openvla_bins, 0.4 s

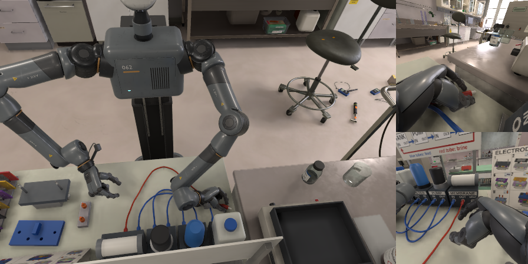R -337 236 1048, 63 45 63, 5 79 -62, 19, tips 26 20 124, 26 72 125, 6 40 65, -13 38 59. L 111 322 1130, 56 70 44, -42 70 -58, 9, tips 30 -27 125, 25 -64 125, 6 -40 65, -13 -38 59. Base. Camera 1937, 6 -62 -78

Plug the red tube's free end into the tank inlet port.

128 128 128 128 128 128 52 128 128 128 128 128 128 128 128 128 128 128 128 128 128 128 128 128 128 55 124 126 128 128 124 128 128 128 128 128 128 128 128 128 128
